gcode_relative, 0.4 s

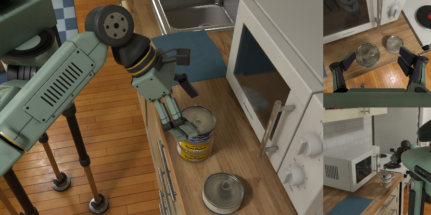R 626 65 163, 57 25 -78, 41 -91 0, 107. Camera 833 -360 664, -38 58 -72, 84 55 0

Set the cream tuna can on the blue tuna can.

G91 G1 X51.8 Y-65.6 Z-22.4 A0.1 B0.0 C11.8 S119.7
